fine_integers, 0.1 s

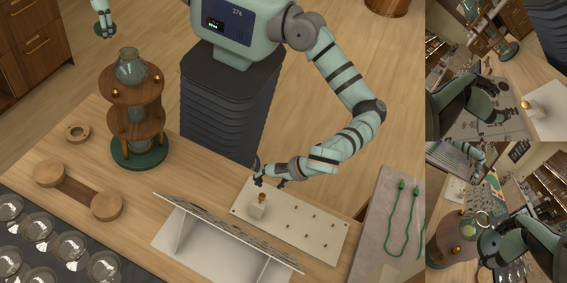R 390 -214 482, 0 0 -100, 60 80 0, 51, tips 12 5 104, 17 67 105, 3 69 105. L 421 358 234, 0 0 -100, -30 95 1, 40, tips 13 -13 104, 18 -65 105, 4 -66 105. Base. Camera 1004 438 1115, -56 -26 -79, -51 85 8
39001,-21420,48234,10012,29739,-45,5111,1226,466,10429,1717,6724,10548,308,6950,10516,42056,35777,23350,4777,-31012,-75,4010,1251,-1281,10436,1751,-6540,10542,353,-6561,10494,0,0,0

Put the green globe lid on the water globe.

39419,-16859,48598,10790,29476,-57,3638,1366,2172,10324,1686,5596,10416,335,6328,10414,42065,35780,23343,4779,-31016,-68,4013,1266,-1264,10422,1800,-6529,10491,356,-6573,10476,-6,4,2
